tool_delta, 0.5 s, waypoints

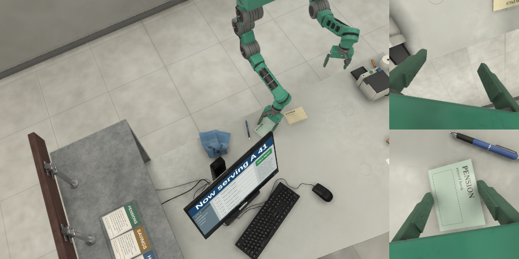R 229 1948 925, -38 85 -37, -70 0 71, 87. L 637 1719 1198, -8 100 -6, -99 -7 15, 104. Base. Camera 1963, -10 90 43, 99 11 0

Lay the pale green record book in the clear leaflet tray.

R617512388492500512494 B500500500
